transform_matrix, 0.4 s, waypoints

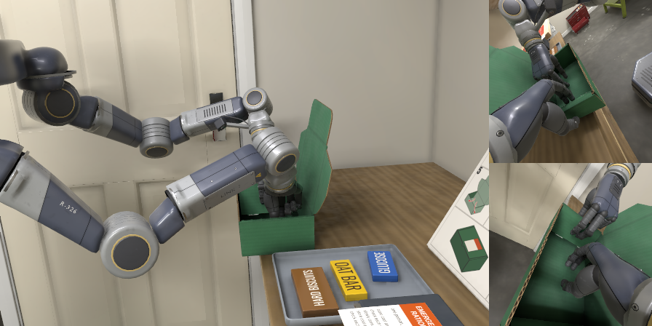R 565 67 838, 2 4 -100, 18 98 4, 28, tips 16 26 124, 24 69 125, 6 69 125, -10 40 66, -21 39 59. L 549 198 869, 1 -4 -100, -7 100 -4, 36, tips 15 -26 124, 24 -76 125, 6 -77 125, -10 -42 59, -22 -40 54. Base. Camera 472 -860 1247, 3 96 -27, 100 -5 -6
right matrix: -0.983 0.181 0.019 0.565 0.182 0.982 0.041 0.067 -0.011 0.044 -0.999 0.838; gripper: 0.028; thumb: 0.016 0.026 0.124; index: 0.024 0.069 0.125; middle: 0.006 0.069 0.125; ring: -0.010 0.040 0.066; little: -0.021 0.039 0.059
left matrix: -0.998 -0.068 0.009 0.549 -0.069 0.997 -0.038 0.198 -0.006 -0.038 -0.999 0.869; gripper: 0.036; thumb: 0.015 -0.026 0.124; index: 0.024 -0.076 0.125; middle: 0.006 -0.077 0.125; ring: -0.010 -0.042 0.059; little: -0.022 -0.040 0.054
base: 0.000 0.000 0.000

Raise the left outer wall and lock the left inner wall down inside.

right matrix: -0.984 0.177 0.010 0.564 0.177 0.983 0.053 0.067 -0.001 0.054 -0.999 0.817; gripper: 0.030; thumb: 0.013 0.024 0.125; index: 0.024 0.068 0.125; middle: 0.007 0.069 0.125
left matrix: -0.998 -0.067 -0.010 0.551 -0.067 0.977 0.204 0.195 -0.004 0.204 -0.979 0.860; gripper: 0.037; thumb: 0.015 -0.024 0.124; index: 0.023 -0.076 0.125; middle: 0.006 -0.078 0.126; ring: -0.010 -0.041 0.064; little: -0.022 -0.040 0.058
base: 0.000 0.000 0.001
